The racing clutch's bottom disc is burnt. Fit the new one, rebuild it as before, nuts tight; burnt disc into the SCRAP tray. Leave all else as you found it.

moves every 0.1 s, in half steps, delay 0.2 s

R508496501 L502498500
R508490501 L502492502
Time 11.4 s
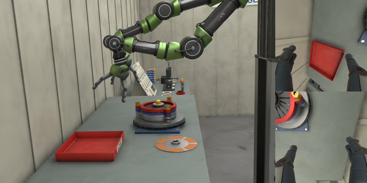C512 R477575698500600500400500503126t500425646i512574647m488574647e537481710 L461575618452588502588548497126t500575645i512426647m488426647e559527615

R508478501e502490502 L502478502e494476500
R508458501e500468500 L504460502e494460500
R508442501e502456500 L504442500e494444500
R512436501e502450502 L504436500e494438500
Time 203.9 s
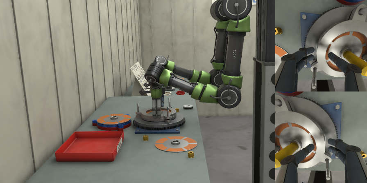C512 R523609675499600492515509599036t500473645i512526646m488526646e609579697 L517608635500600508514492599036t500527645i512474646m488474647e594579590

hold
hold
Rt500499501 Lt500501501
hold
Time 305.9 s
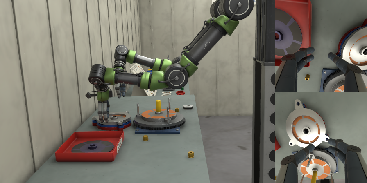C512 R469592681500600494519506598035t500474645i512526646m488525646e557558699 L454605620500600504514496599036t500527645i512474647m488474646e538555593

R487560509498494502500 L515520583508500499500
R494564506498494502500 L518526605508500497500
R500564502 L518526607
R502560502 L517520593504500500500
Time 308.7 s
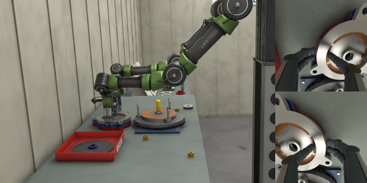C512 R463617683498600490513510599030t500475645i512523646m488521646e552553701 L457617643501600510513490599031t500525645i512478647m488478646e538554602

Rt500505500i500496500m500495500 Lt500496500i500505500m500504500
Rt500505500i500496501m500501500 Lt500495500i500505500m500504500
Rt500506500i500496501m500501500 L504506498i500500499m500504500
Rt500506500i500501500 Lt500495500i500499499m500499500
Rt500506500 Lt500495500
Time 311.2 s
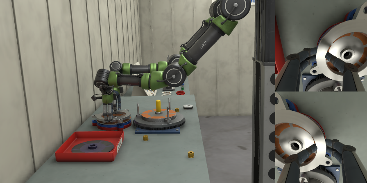C512 R463613682500600497513503599016t500483644i512516646m488516646e553554699 L457613643501600502514497599017t500517644i512484646m488484646e539555603

R506390500 L506388500
R518380499t500530483m500473486 L516376499t500470484
R552394494502500500500 L550390492
R589420489 L587416487
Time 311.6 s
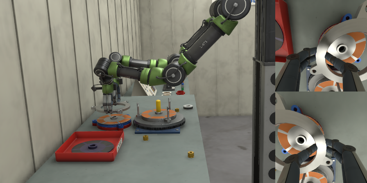C512 R463599682500600503513497599016t500484644i512517647m488517646e552554697 L458600644500600497514503599016t500516643i512483646m488483646e539554605

R621452482 L619450483
R637474481 L637472479
R643488481 L643486479
R643494481 L643494479
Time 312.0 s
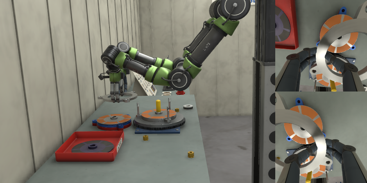C512 R476588680500600503513497599016t500484643i512517647m488517646e559559697 L470588642499600497514503599016t500516643i512483646m488483646e545559604

R643496481 L643496479
R643496481500502498500t500530484i500470484 L643496479
R639496481 L641496479
R633498482 L633496480
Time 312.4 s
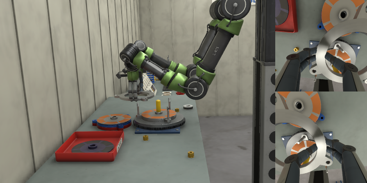C512 R498587677500600503514497599016t500484643i512517647m488517646e576570696 L493587639499600497514503599016t500516643i512483646m488483646e562570600

R611502485 L613502483
R587510489 L587510487
R554522492 L556522492
R528530496 L528528496t500471485i500527486m500527486
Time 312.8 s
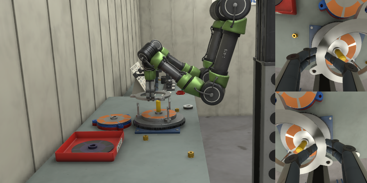C512 R518588675500600503514497599016t500484643i512517647m488517646e593576695 L513588636499600497514503599016t500516643i512483646m488483646e578576596

R510524499 L512524497
hold
Rt500529485m500472486
hold
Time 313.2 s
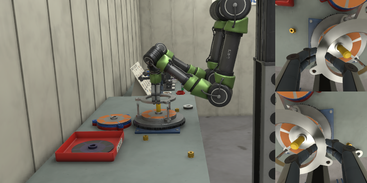C512 R523592674501600503514497599016t500484643i512517647m488517646e601578696 L517592635499600497514503599016t500516643i512484646m488483646e586578593

hold
hold
R502500500502500502500 L502500500
R502506500502500504500 L502506498500500502500
R504512500 L504510498
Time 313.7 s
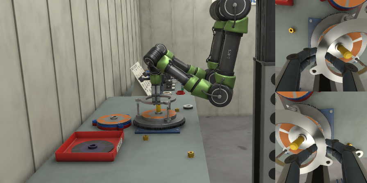C512 R523593674501600503514497599016t500484643i512517647m488517646e601578696 L518592635499600497514503599016t500516643i512484646m488483646e586578593

R504514500 L504512498
R504514500 L504514500
R502514500 L502514500
R502514500 L502514500t500471486i500528485m500528486
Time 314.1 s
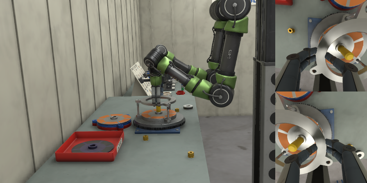C512 R523595674499600503514497599016t500484643i512517647m488517646e603578696 L518595635499600497514503599016t500517643i512484646m488483646e588578593

R502518500500500500500 L502518500
R504524500498500500500 L502524500502500500500
R504532502494500500500t500528486i500469483m500472485 L504532498506500500500
R504540502492500503500 L504538498508498499500
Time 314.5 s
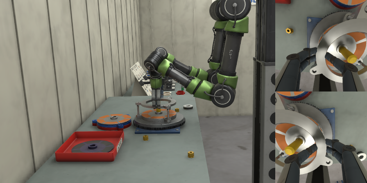C512 R523598674499600503514497599016t500484643i512517647m488517646e604578696 L517598635499600497514503599016t500517644i512484646m488483646e589578592

R504542502492500503500 L502542498508498499500
R504540500492500503500 L502540500508498499500
R504532500494500500500 L504534500
R504526500 L504526500504500500500
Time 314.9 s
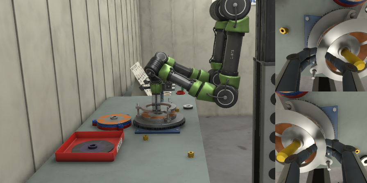C512 R523604674499600500514501599016t500483644i512516646m488516646e607579696 L517604635499600501514499599016t500517644i512484646m488483646e592579591

R504520500 L502520500
R504512498
hold
hold
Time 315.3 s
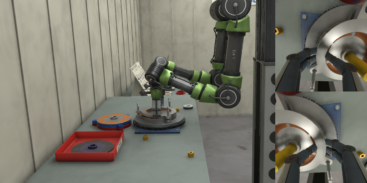C512 R523610674498600497514503599016t500483644i512516646m488516646e610579697 L517610635500600504514497599016t500517644i512484646m488483646e594579590

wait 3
R504506498t500520492i500479491m500481492 L504506500t500480492i500519492m500519492
Rt500505499i500495499m500495499 Lt500495498i500505498m500505498
Rt500499500i500501500m500501500 Lt500501500i500499500m500499500
Rt500497500i500502500m500502500 Lt500503500i500498500m500498500
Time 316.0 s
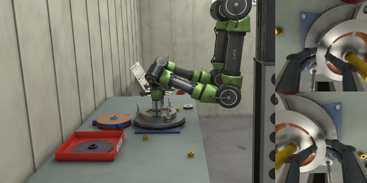C512 R523610674498600497514504599016t500483644i512516646m488516646e610579697 L517610635499600504514496599017t500517644i512484646m488483646e594579590

Rt500496500i500502499m500502499 L502506500t500504501i500498500m500497500
R504506500t500493501i500505500m500505500 Lt500506501i500495500m500495500
Rt500490502i500507500m500507500 Lt500510502i500493500m500493500
Rt500488502 Lt500512502m500495500
Rt500487503i500503500m500503500 Lt500513502i500497500
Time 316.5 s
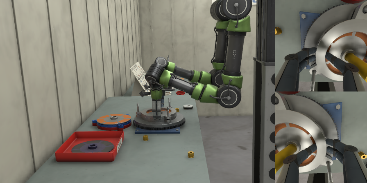C512 R523610674498600497514504599022t500481643i512521647m488521646e610579697 L517610635499600504514496599022t500519644i512480646m488479647e594579590

Rt500488503 Lt500512502
R502498500t500489503 L502500500t500510502
R502478500t500490502 L504480500t500508502
R502450498t500492502 L504456498
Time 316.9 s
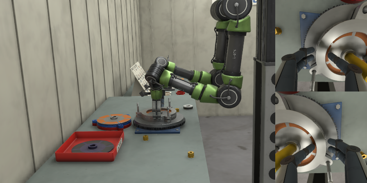C512 R523610674498600496514504599035t500474644i512526647m488526646e610579697 L517610635499600504514496599036t500527644i512474646m488474647e594579590

R502416498500500498500t500501500 L502424498t500499501
R502396500t500506499 L501404490t500494500
R504398500t500507499 L500400472t500493499
R502416500t500505499 L496412452502500504500
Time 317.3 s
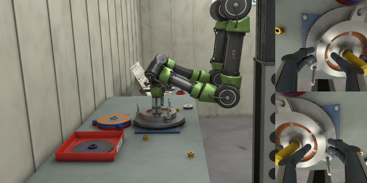C512 R523604674499600497514504599044t500465647i512526647m488526646e608579697 L517605635499600504514496599043t500534646i512474646m488474647e593579590

R502446500 L495438438505500512500
L495464440507500517500
Rt500501500 L499484458
hold
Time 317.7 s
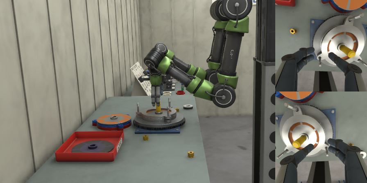C512 R523590674499600496514504599037t500472645i512526647m488526646e601578696 L517591629497600505514495599037t500528646i512474646m488474647e589578591

L501496492
hold
hold
L502500500
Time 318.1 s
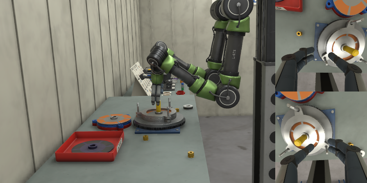C512 R523589674499600496514504599036t500473645i512526647m488526646e600578696 L516589624491599508514494599037t500528645i512474646m488474647e591579589

hold
hold
L502502500
R502500498
hold
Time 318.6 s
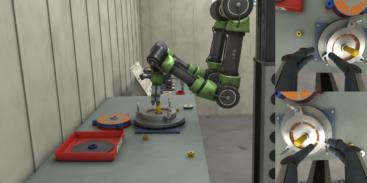C512 R523589674499600496514504599036t500473645i512526647m488526646e600578696 L516589624491599508514494599037t500528645i512474646m488474647e591579589

L502500498
hold
hold
hold
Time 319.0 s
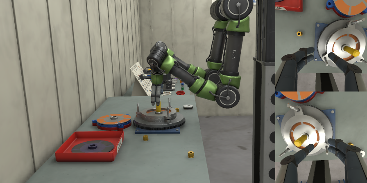C512 R523589674499600496514504599036t500473645i512526647m488526646e600578696 L516589624491599508514494599037t500528645i512474646m488474647e592579589

hold
Rt500496501i500504501m500504501
Rt500483504i500517504m500517504
Rt500466503i500534503m500529503
Rt500459499i500537499m500540499
Ri500532496
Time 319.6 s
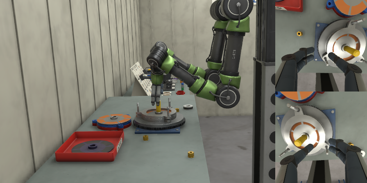C512 R523589674499600496514504599046t500468647i512531648m488531648e600578696 L516589624491599508514494599037t500528645i512474646m488474647e592579589

Rt500483496m500521496
Rt500493498
hold
Rt500501500i500499500m500499500
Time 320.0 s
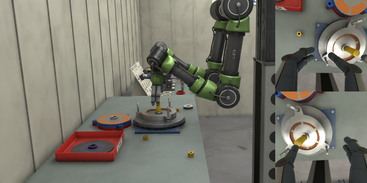C512 R523589674499600496514504599125t500428646i512571648m488569648e600578696 L516589624491599508514494599037t500528645i512474646m488474647e592579589

R486498497t500511500i500491500m500489500 L486498499
R461498493500502500500t500512500i500489500m500488500 L462498499
R437498489502506500500t500511499i500490499m500489499 L429500496500500498500
R419500486502508500500t500510499i500490499m500489499 L401500494498500496500
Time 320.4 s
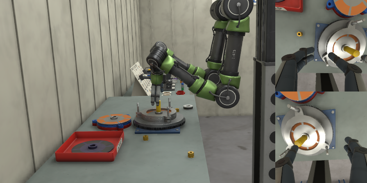C512 R522589673499600496514504599118t500432646i512568647m488566647e600578696 L515589624491599508514494599037t500528645i512474646m488474647e591579589

R409500485502510500500t500511500i500490500m500488500 L381500493498500494500
R406500483500510500500t500512500i500489500m500487500 L373498492498500494500
R406498483500510502500t500512499i500488500m500487497 L369496492498500496500
R406498483502510502500t500512495i500489497m500488492 L369496492498500496500
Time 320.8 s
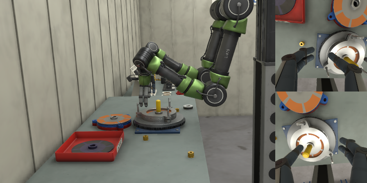C512 R509589671500600497519503598091t500445645i512555647m488552646e590575695 L499590623494600507514494599037t500528645i512474646m488474647e578576591

R406498483502510502500t500512489i500488492m500486485 L369496492498500496500
R406498483502510502500t500513485i500487485m500490487 L369498490498500496500
R406498483500510500500t500506492i500490487m500496494 L371510492498500496500
R406498483500510500500t500504494i500497493m500498497 L377526492498500496500
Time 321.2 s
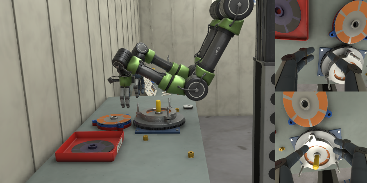C512 R494589668500600498524502597059t500461638i512539642m488534636e578571694 L478589621497600506514495599037t500528645i512474646m488474647e559569592

R406500483500510502500t500500499i500501501m500500499 L397554494
R406502483502510502500t500505498i500498501m500496498 L425580496498500498500
R410510483502510502500t500501500i500499500m500499500 L456594497
R414524483502512502500t500505499i500496498m500496499 L480590498
